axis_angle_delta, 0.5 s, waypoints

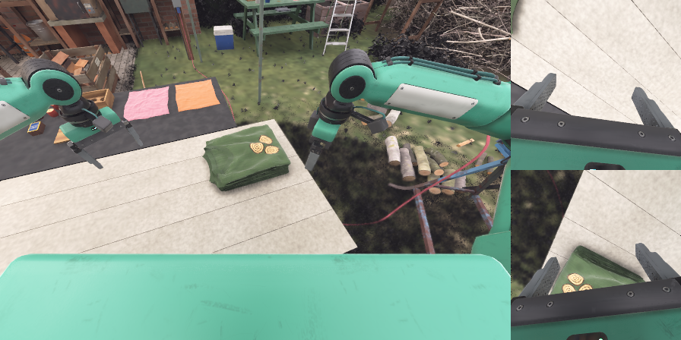R 455 -175 261, 0 0 -100, -86 51 -1, 110. L 468 409 242, -1 1 -100, -76 65 1, 110. Base. Head 0 54. Camera 128 1 625, 58 0 -81, 0 -100 0

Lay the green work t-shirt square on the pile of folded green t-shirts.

done
